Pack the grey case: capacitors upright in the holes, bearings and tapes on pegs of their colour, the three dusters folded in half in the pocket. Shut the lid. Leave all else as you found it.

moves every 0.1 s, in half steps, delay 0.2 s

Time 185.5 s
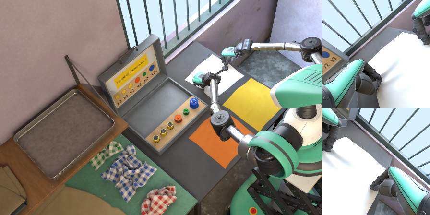C556 R554929610497600496422500562000t515549624i525545624m509556626r490541557l478541551e647854562 L518931574503600505561502421000t516459622i525454624m505460622r490457556l478458551e534862469

Rr499501499
Rr500502499
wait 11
R500498496
R500492496500500500500
R499486497501500503500
R501484498502498504500m496483491 Lm499506496
hold
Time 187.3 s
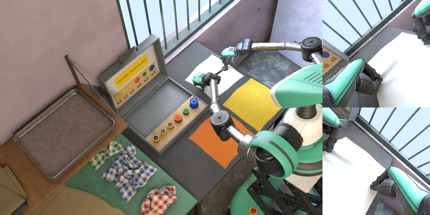C556 R554928609496600497422499562000t515549624i525545624m509556626r490543556l478542551e648853562 L517931574503600505561502421000t516459622i525454624m505460621r490457556l478458551e534862469

R500496500500500500500
Rt501490502i499505502m504503502r500499502l501499502
Rt500487504i499505501r500498505l501498505
Ri499504500r500498507l501498506
Rt498491503i499500499m501507504r500499506l500499505
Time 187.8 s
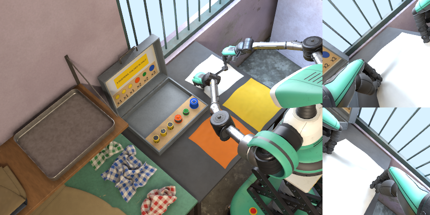C556 R554926609495600497422498562000t516555621i525549625m505544621r490542558l479541553e649853562 L517931574503600505561502421000t516459622i525454624m505460621r490457556l478458551e534862469

R499500497i500500499
Rt496491502m500507504r500500501
Ri501500501r500500499l500500499
Rt496492501r500500498
Ri501501501r500500498l501500498
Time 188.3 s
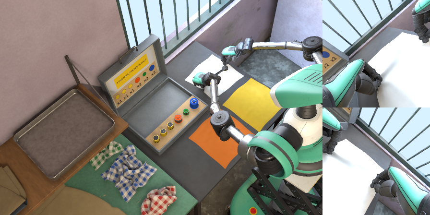C556 R554926609495600497422498562000t516554621i525549624m505544621r490541564l478540557e649853562 L517931574503600505561502421000t516459622i525454624m505460621r490457556l478458551e534862469

Rt495492502r500500498
Rt495489502i502504501m499510505r500500499
Rt494478504i504514503m500521507r500500502l500500501
Rt495469504i504525504m500531507r500500503
Rt494465504i503528502m499529506r500501503l500500502
Rt498475500i500516499m500520500r500500502l500500502
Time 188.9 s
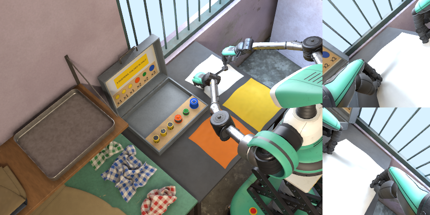C556 R554926609495600497422498562000t516546621i528556627m505551623r490541562l479539556e649853562 L517931574503600505561502421000t516459622i525454624m505460621r490457556l478458551e534862469

Ri499511498r500500502
Rt502494500i498504499m501506500l500500502
Rt502499501i497502499
Ri496499499m501500500
Rt501501501r500499500
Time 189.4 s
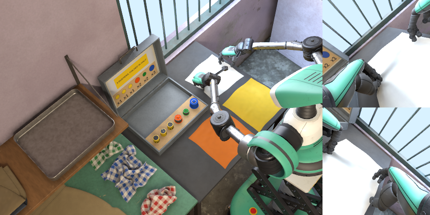C556 R554926609495600497422498562051t512514623i528580627m505579626r490541566l479539559e649853562 L517931574503600505561502421000t516459622i525454624m505460621r490457556l478458551e534862469

hold
Rt501500500
Rt501500500
Ri499500500
Rt501501501
hold
Rt501501500
R498500499
R497500498
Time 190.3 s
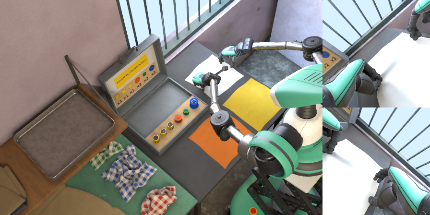C556 R554926609495600497422498562049t515516625i524579626m506579626r490540566l479539560e649853562 L517931574503600505561502421000t516459622i525454624m505460621r490457556l478458551e534862469

R495502497
R494504499
R496504500
R497504498
R498504499
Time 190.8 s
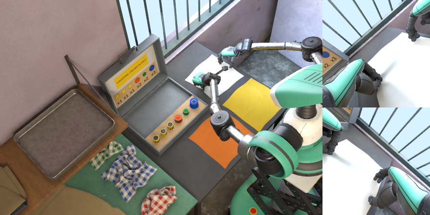C556 R553927609495600497422498562048t515516624i524579626m506579626r490540566l479539560e647853562 L517931574503600505561502421000t516459622i525454624m505460621r490457556l478458551e534862469

R498504499
R500504500
R500504500
R500506500
R501506498
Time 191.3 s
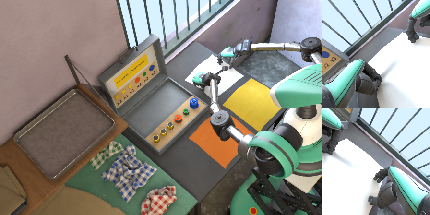C556 R552929609496600497422498562048t515516624i524579626m506579626r490540566l479539560e647854562 L517931574503600505561502421000t516459622i525454624m505460621r490457556l478458551e534862469

R501506498
R500500500t500499500m501500500
L500500500
hold
Rm500499499
hold
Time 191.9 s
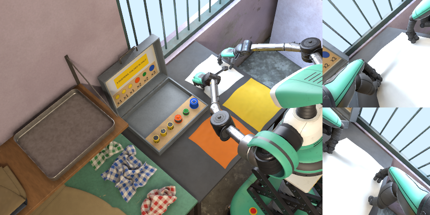C556 R552929609495600497422498562048t515515624i524579626m506578625r490540566l479539560e647854562 L517931574503600505561502421000t516459622i525454624m505460621r490457556l478458551e534862469

hold
Rm500501500
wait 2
R499502497
R499504497
hold
R500504500
Rt501499501
Rt502499501
R501506498
Rt502499500
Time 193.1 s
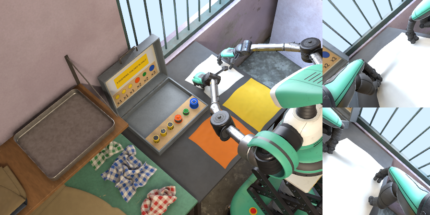C556 R552929608496600497421498562048t514516625i524579626m506579625r490540566l479539560e646854562 L517931574503600505561502421000t516459622i525454624m505460621r490457556l478458551e534862469

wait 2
R500506500t501503500i500496500m500497501
Rt501505500i500495500m500496501
Ri500494500m500495500
Ri500494500m500494500
Rt501505500i500494500
R502504501i500494500m500495500
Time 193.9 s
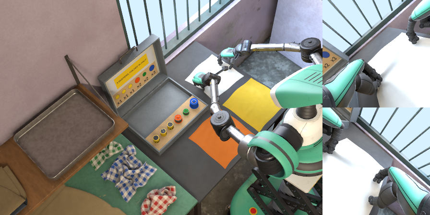C556 R552929608496600497421498562043t514516625i524572626m506575625r490540566l479539560e646854561 L518931574503600505561502421000t516459622i525454624m505460621r490457556l478458551e534862469

Rt501506500i500494500m500494500
Rt501506500i500494500m500494500
Rt500502500i500494500m500494500
Ri500494499m500493499
R501506498i500494499m500493499
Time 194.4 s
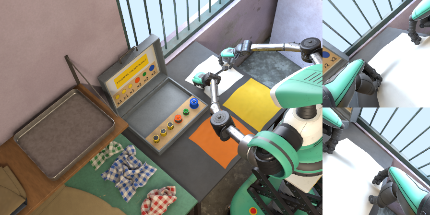C556 R552929609495600497421498562033t515518625i524563626m507569626r490540566l479539560e646854562 L517931574503600505561502421000t516459622i525454624m505460621r490457556l478458551e534862469

Ri500494499m500493499
Ri500496500m500495500
Ri499496500m500495500
Ri499495500m500495500
Ri499495500m500495500
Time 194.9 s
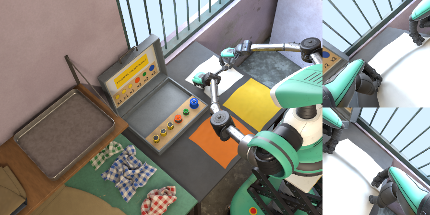C556 R552929608495600497422498562026t514518625i524557625m507560625r490540566l479539560e646854562 L517931574503600505561502421000t516459622i525454624m505460621r490457556l478458551e534862469

Ri500497500m500495500
Ri500500499m500495500
Rm500494500
Rm500494500
Rm499494500
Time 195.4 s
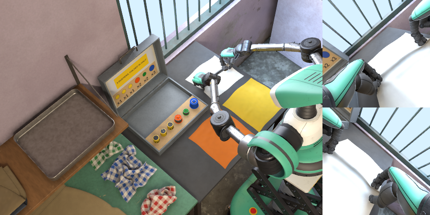C556 R552929608495600497422498562020t514519625i524554625m507552626r490540566l479539560e646854562 L517931574503600505561502421000t516459622i525454624m505460621r490457556l478458551e534862469

Rt501517497i499495499m499494497r500500499l500500499
Rt502528493i498489496m498490493r500500497l500500497
Rt503533489i497486494m498487491l501500497
Ri497489496r500500497
Rt502520493m499490495r500500497l501501498
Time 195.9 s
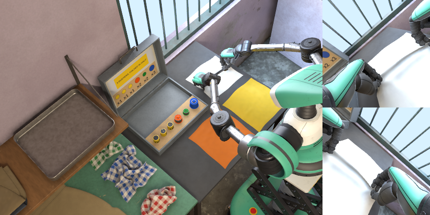C556 R552929608495600497421498562000t516535622i523548623m505546623r490540563l479539557e646854561 L517931574503600505561502421000t516459622i525454624m505460621r490457556l478458551e534862469

Rm498490495l501500498
R502506501t502521492i498489496m498489495r500500497l500500498
Rt502522491i498487495r500500497l500500498
Rl500500498
Rt502523491i497487495r500501498l500501498
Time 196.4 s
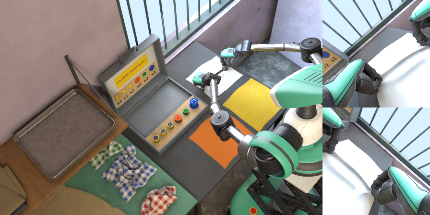C556 R552929608495600497422498562000t516536623i522547624m506544624r491540560l479540554e646854561 L517931574503600505561502421000t516459622i525454624m505460621r490457556l478458551e534862469

Rt503524491l500501498
Rr499501499
Rt503525490i497487494r499501499l500501499
Rl500501499
R504506500t502525489r500501499 L500498500
R504498500r500501499 L500490500
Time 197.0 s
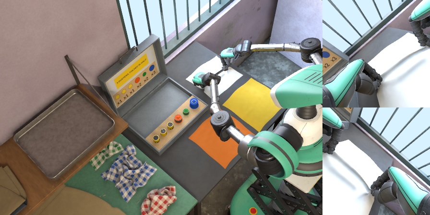C556 R552929608495600497422498562000t516536623i522546624m506543624r490541557l478542551e646854561 L517931574503600505561502421000t516459622i525454624m505460621r490457556l478458551e534862469

R503488502r500502499 L499480502
R503476502 L500474500t502480491
R502468501 L499470497
R500466500 L499466497i494512494
R500466500 L498466499m500501499
